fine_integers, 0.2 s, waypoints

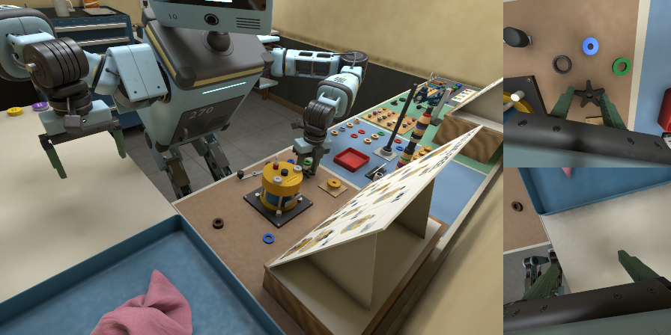R 295 -439 211, 0 0 -100, 0 -100 0, 110. L 464 129 24, -1 0 -100, 33 94 0, 48. Base. Camera 862 -513 577, -57 55 -61, 66 75 6
29473,-43897,21065,-31408,5,-17,11000,46379,12947,2432,-5278,-30917,-4,4776,0,0,0

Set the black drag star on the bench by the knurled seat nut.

29464,-43911,21072,-31413,11,-13,11000,46354,12956,1410,-5309,-30933,6,3774,2,16,1
